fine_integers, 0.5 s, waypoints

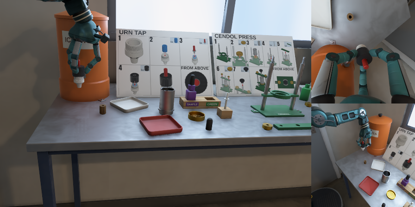R 585 19 148, -9 19 -98, -46 86 21, 33, tips 0 -24 152, 23 13 152, -21 12 152. Base. Camera -236 -262 334, 94 2 -34, 4 -100 5
58526,1851,14784,7468,-29867,-3186,3327,0,-2423,15164,2253,1301,15163,-2127,1228,15164,0,0,0

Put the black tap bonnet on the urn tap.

58359,1844,14654,-11031,-30061,-3311,1850,0,-1141,14668,705,402,14467,-686,33,14419,20,0,14
